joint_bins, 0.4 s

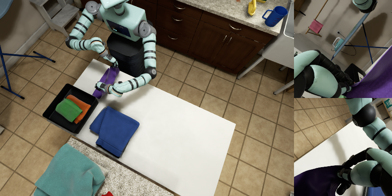R joints 86 24 -47 110 101 -95 28, 415 107 954, 16 1 -99, -4 100 1, 0, tips 18 53 100, 17 61 105, 5 28 99. L joints 70 46 -26 75 136 -85 -33, 617 116 961, 11 -45 -89, -5 89 -45, 0, tips 10 -36 103, 18 -36 103, 3 -39 106. Torso joints 158. Base. Camera 912 630 2014, -34 -16 -93, -45 89 1

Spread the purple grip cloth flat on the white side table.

123 103 115 106 104 134 123 0 128 128 129 128 128 128 128 128 128 113 134 133 121 134 119 111 0 128 128 128 128 128 128 128 128 128 128 128 128 128
